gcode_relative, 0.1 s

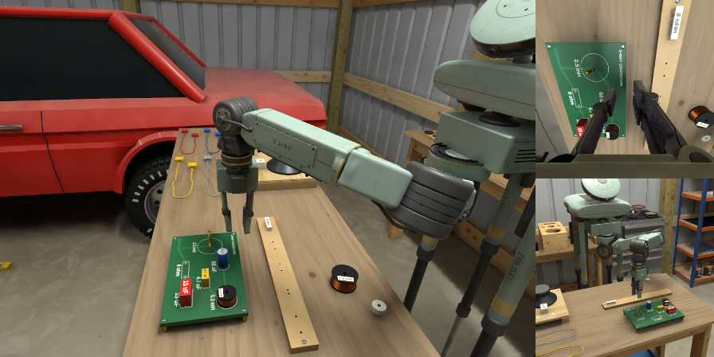R 742 -14 109, 1 0 -100, -100 0 -1, 27. Base. Camera 789 582 512, -17 -88 -44, -98 17 3

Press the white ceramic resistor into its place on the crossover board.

G91 G1 X-13.7 Y-16.7 Z-4.3
